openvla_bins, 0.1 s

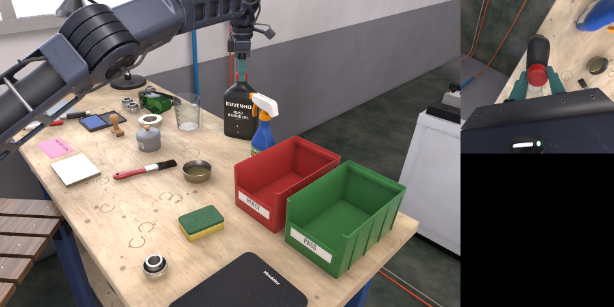R 37 -251 1117, 1 85 52, -2 52 -85, 38. Camera 595, 0 -85 -53

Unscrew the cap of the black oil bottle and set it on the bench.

128 123 125 128 115 120 0
